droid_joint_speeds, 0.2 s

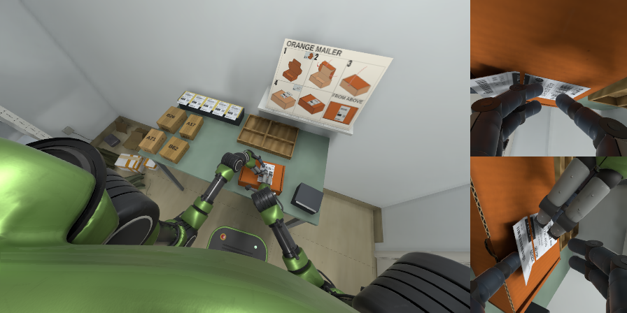R joints -43 -18 121 -16 -90 44, 434 -52 939, 87 -5 -48, 48 0 88, 52, tips 0 -39 144, 12 30 147, -12 31 147. L joints -17 -6 106 16 -45 -140, 500 -24 917, 11 -70 -71, 98 17 -2, 15, tips 0 17 146, 12 -15 147, -12 -15 147. Torso joints 690. Base. Camera 95 18 1680, 49 14 -86, 27 -96 0

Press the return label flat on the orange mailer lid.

[0.02, 0.02, 0.01, 0.00, -0.02, -0.02, 0.52, 0.000, -0.006, 0.005, 0.000, 0.013, 0.000, 0.000, 0.013, 0.000, 0.00, 0.00, 0.00, 0.00, 0.00, 0.00, 0.88, 0.000, 0.000, 0.000, 0.000, 0.000, 0.000, 0.000, 0.000, 0.000, 0.000, 0.000, 0.000, 0.00]
